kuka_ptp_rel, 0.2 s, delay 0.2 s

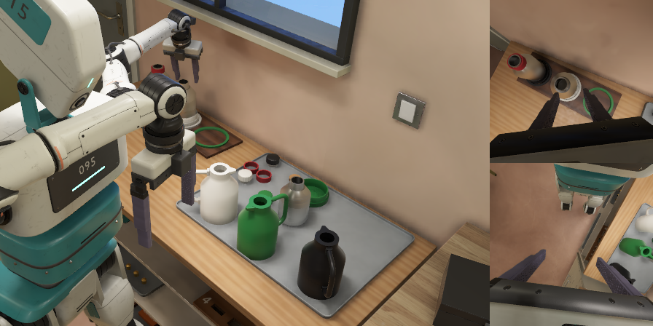R joints 136 17 -99 90 -47 96 -108, 371 -34 435, 0 0 -100, 0 100 0, 128. L joints 96 138 -80 60 -109 83 25, -158 838 221, -9 32 -94, 97 26 -1, 60. Torso joints 391. Base. Camera 826 -650 1107, -36 73 -58, 88 47 5

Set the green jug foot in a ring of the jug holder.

R: PTP_REL {A1 -0.04, A2 0.05, A3 -0.03, A4 0.14, A5 -0.04, A6 -0.10, A7 0.04}
L: PTP_REL {A1 1.28, A2 0.25, A3 -2.76, A4 9.12, A5 -0.87, A6 1.53, A7 9.01}
L: GRIP(122.3)
